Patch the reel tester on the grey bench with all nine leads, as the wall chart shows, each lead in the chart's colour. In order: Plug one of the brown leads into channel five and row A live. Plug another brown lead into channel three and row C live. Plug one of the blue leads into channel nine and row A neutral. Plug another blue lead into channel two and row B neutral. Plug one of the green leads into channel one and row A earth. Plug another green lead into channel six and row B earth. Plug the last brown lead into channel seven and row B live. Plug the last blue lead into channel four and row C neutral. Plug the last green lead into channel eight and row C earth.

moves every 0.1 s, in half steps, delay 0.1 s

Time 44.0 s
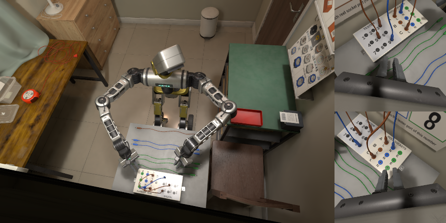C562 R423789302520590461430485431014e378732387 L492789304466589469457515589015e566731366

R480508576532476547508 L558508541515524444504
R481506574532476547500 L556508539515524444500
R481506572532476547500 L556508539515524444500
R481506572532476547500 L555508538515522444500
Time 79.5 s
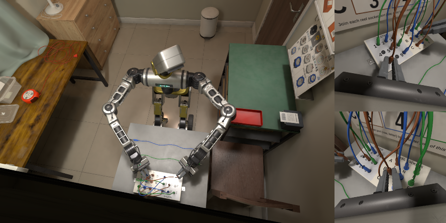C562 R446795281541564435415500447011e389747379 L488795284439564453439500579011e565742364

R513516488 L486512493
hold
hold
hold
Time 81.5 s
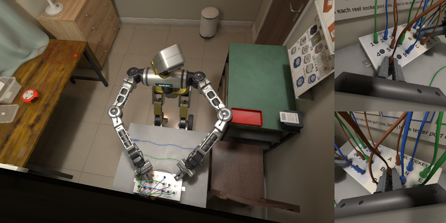C562 R447803279542562434415500447011e392754378 L486803283438561451438501579011e563748363

R499498502 L499498502
hold
L501498503503500499500
hold
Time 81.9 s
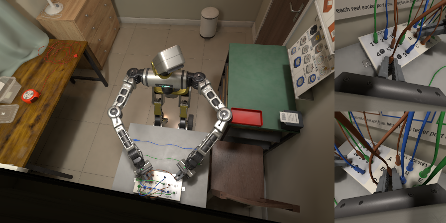C562 R447803279541564435415500447011e392753378 L486803283439563452439500579011e563746363

hold
R499498502500500500510 L501498503500500500510
R499498502500500500504 L501498503500500500504
R499496502 L502496501
R492482512e483476505 L508486507
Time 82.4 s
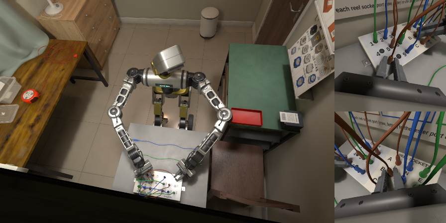C562 R447803280541564435415500447014e392753378 L486803283439563452439500579015e563746363

R485464526501500503500 L520472515
R470440549504498506500 L535450527501500498500
R459430570510494514500 L548436538503502492500
R452446589518486527500 L554444553507510475500
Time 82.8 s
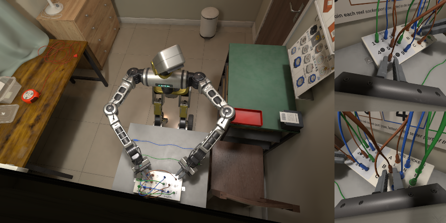C562 R443794287540566436416499446015e382741383 L491795287439564453439500579015e571739368

R453474600529480540500 L554464563511520457500
R456498595535478546500 L550486564515524446500
R461506588534476548500 L544500562515524444500
R466508581534476548500 L539508558516524442500
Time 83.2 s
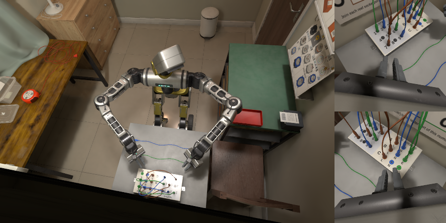C562 R433789306525586456426487434015e377731388 L502788300457583465452511587015e573728372

R467508576532476547511 L538510555516524442511
R468508574533478545500 L537508553514524441500e463456491
R469508572533478545500 L535508552513524443500e457458489
R471508572532478547500e536468489 L533508552515524444500e460474486
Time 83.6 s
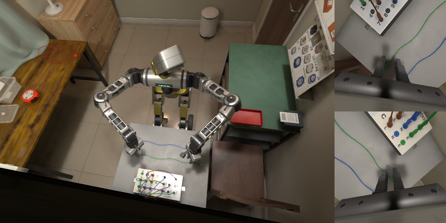C562 R426790322499598479443482420015e380724388 L510790312490597479473518595026e567720371

R471508572532478547500 L535510552516522442500e462488482
R468508574532478547500 L536514555514522441500e460492482
R465512577533478545500 L536518555513524443500e462502481
R466522579533478545500 L535530552515524444500e459510477
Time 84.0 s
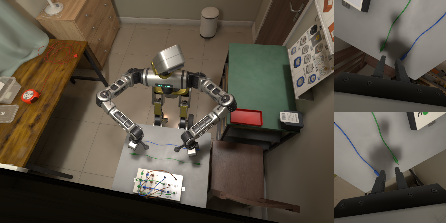C562 R419792338468595498463486408026e387719386 L518792323528595487497515599026e559718367

R467536577531478545500 L534544550515522446500
R475550559525482536500 L525552538512518453500
R484558539520488528500 L514552522507514467500
R493552519513492517500 L505544510505508480500
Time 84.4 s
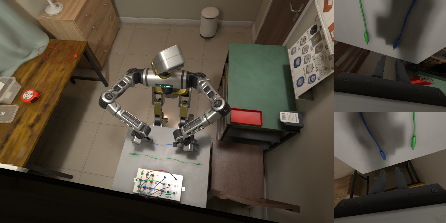C562 R413800352442581510479497402026e393723382 L524801332558581489515503599026e549722362

R498536506507496509500 L502530505503504491500e488528487
R500518500 L500514500
L500506500
L500500500500500500500
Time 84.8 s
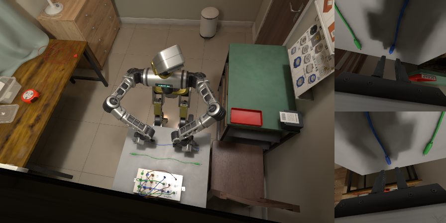C562 R413807353436576512482500402026e396726379 L524807333563577488518500598026e547726360

L500500500
R500502500 L500502500
R499514502 L500514500
R499528502 L500526500
R500534500 L501532498e498528493
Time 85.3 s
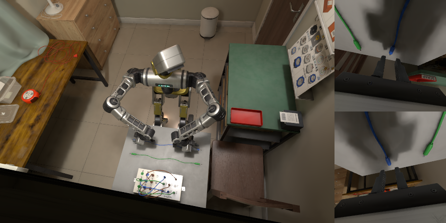C562 R412809354437577512482500402026e396728379 L524809333563577488518500598026e546728359

R500532500 L501532498e505536493
R500524500 L500524500e506528496
R500516500498500499474 L500514500500500500474
R500508500 L500506500
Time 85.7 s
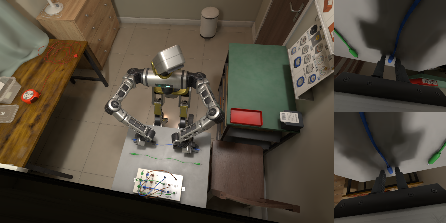C562 R412815354437577512482500402011e397731378 L524814333563577489518500598024e547733358

hold
hold
R500500500 L500500500
R501480498497502497500 L500480500499500504500
R501452498494504492500 L500450500498496512500
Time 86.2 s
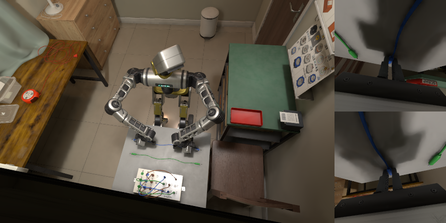C562 R412815354437577512482500402011e396730378 L524814333563577489518500598011e548732359

R501418498484510478500 L499414497495490526500
R501402496476518464500 L498398495493484540500
R503406491471522456500e417444569 L494404485491482550500
R506424483471522454500e424464567 L491420478492482554500
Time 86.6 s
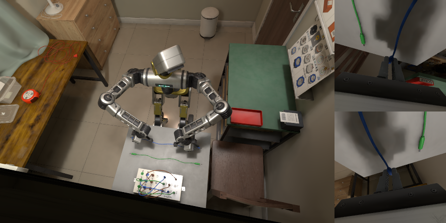C562 R413797353454589505471491405011e382719389 L524796332545588489509508599011e563723367

R509440475470522453500 L488440468491480556500
R510452470470522453500 L485452463489480556500
R512460464470522453500 L483462458490480554500
R514466458470522453500 L482470454490480554500
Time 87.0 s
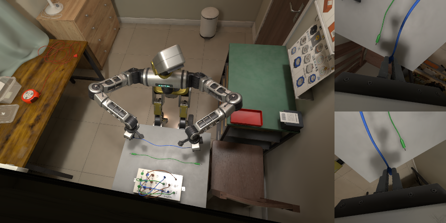C562 R415785347486598489452483414011e368718402 L521784325508599486490515598011e576725375

R515474450468524453500 L479480446489480556500
R519480445467524455500 L476484441489480556500
R522486438467522455500 L474490434489480556500
R525492428468522453500e481530512 L471494426489480556500
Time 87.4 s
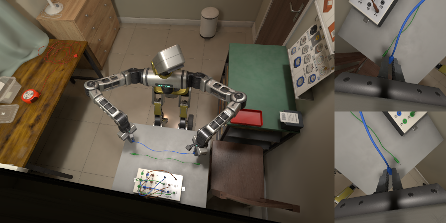C562 R419779337515593466433484428011e360724408 L516779313472593478470513594011e582731378

R529498415468522453500 L465498412489480556500e493530485
R534504402469522455500 L456502400490482554500
R542516396473518461500 L443514396491484545500
R547532396479514469500 L431530400492486535500
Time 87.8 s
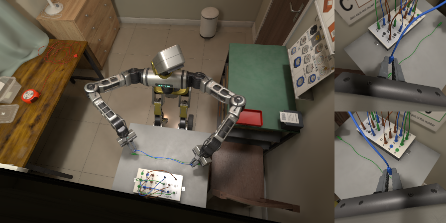C562 R426780315537572441418496443011e361731403 L507779291440572465452503588011e577739373

R550550403485510482500 L421550416495492521500
R551562414492504493500 L417564435497496509500
R543560430 L425564455
R534548446 L439552468
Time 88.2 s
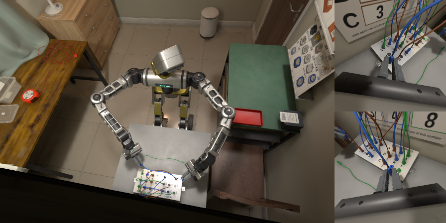C562 R435790298541564435415500447011e373740390 L492789278434564461448500586011e561748362

R525534464500500500500e541516468 L457536479
R519524477 L471524486
R508512488 L486514493
hold
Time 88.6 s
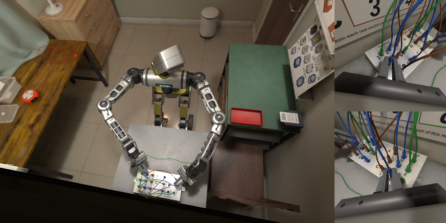C562 R440796291541564435415500447011e379742385 L485796273435564460448500586011e552752359

L497500501
hold
hold
hold
